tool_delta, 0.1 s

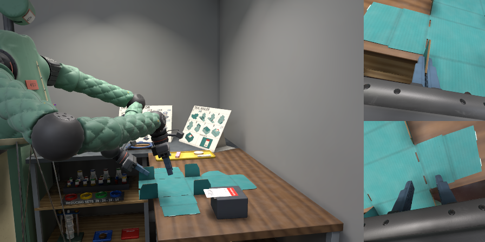R -56 382 1166, 26 97 2, 5 0 -100, 43. L -179 462 1375, 79 60 12, 15 0 -99, 2. Base. Camera 503, 0 15 99, 100 2 0

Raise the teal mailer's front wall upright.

L504500501501493501498 B500500500
